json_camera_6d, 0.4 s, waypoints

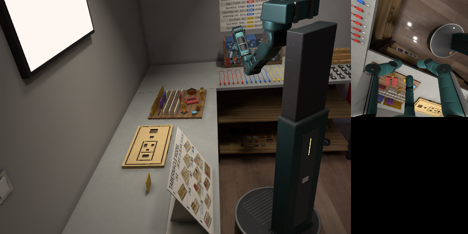R 431 -370 2010, 12 87 49, -18 50 -85, 40, tips 0 -28 152, 24 14 153, -24 14 152. Base. Camera 992, -11 -87 -48
{"arm": {"position": [0.431, -0.370, 2.010], "rotation": [0.976, -0.011, -0.217, -0.182, 0.501, -0.846], "gripper": 0.040, "thumb": [0.000, -0.028, 0.152], "index": [0.024, 0.014, 0.153], "middle": [-0.024, 0.014, 0.152]}, "base": [0.000, 0.000, 0.000]}

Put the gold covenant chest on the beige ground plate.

{"arm": {"position": [0.431, -0.370, 2.009], "rotation": [0.976, -0.010, -0.216, -0.182, 0.503, -0.845], "gripper": 0.040, "thumb": [0.000, -0.028, 0.152], "index": [0.024, 0.014, 0.153], "middle": [-0.024, 0.014, 0.152]}, "base": [0.079, 0.007, 0.195]}
